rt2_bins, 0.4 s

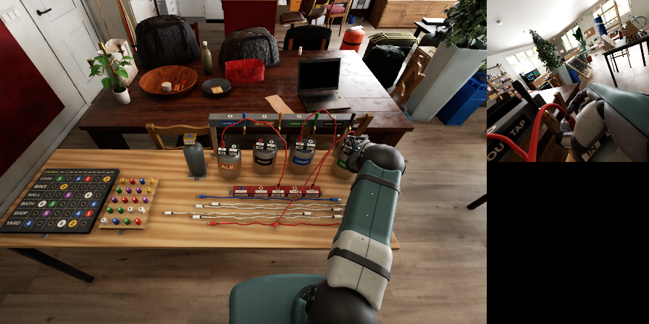R 784 -362 230, 92 16 -35, 16 -99 -2, 10, tips 16 29 106, 19 63 108, 6 45 63. Base. Camera 18 172 949, 65 -1 -76, -1 -100 0

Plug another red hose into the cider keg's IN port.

0 128 128 133 124 132 129 230 129 128 128 128 129 128 128 127 132 128 128 128
